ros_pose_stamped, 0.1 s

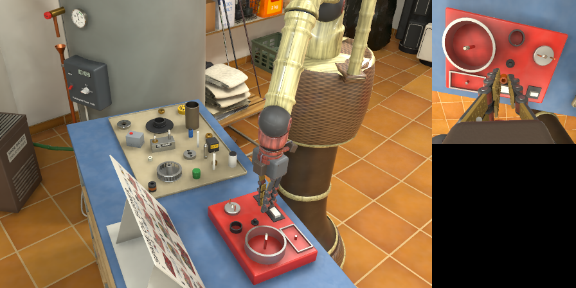R 380 600 135, 0 -1 -100, 51 -86 1, 13. Base. Camera 685 1513 997, -14 -81 -57, -99 15 2
pose: {position: {x: 0.3797, y: 0.6005, z: 0.1351}, orientation: {x: 0.965, y: 0.262, z: 0.001, w: 0.004}}
gripper: {position: 0.0131}
base: {forward: 0.0000, left: 0.0000, turn_left: 0.000}

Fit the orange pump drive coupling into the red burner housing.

pose: {position: {x: 0.3398, y: 0.6411, z: 0.1310}, orientation: {x: 0.965, y: 0.262, z: 0.000, w: 0.000}}
gripper: {position: 0.0071}
